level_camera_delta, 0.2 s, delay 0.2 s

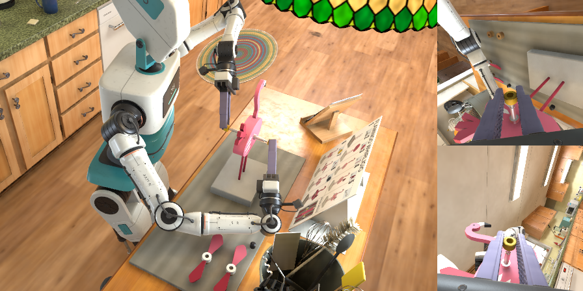R 255 917 1062, 3 -47 88, 21 87 45, 22. L 100 914 1141, 3 67 -75, 29 71 64, 22. Base. Camera 1148, 6 66 75, 100 -9 0

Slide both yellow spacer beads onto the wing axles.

R491500505500500500478 L509500495500500500478 B500500500
